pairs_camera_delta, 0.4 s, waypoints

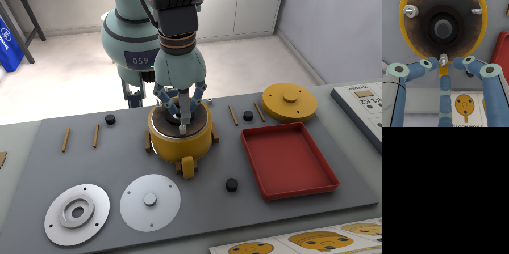R -17 -34 508, 3 67 74, 94 25 -25, 25, tips 0 -20 147, 18 11 146, -18 10 146. Base. Camera 518, -2 -67 -74

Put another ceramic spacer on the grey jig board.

position x=-1 y=+33 z=+26 rotation rx=-0.4 ry=+0.0 rz=+0.1 thumb thumb_x=+0 thumb_y=+0 thumb_z=+0 index index_x=+1 index_y=+0 index_z=+0 middle middle_x=+0 middle_y=+0 middle_z=+0 | base forward=+0 left=+0 turn_left=+0.0
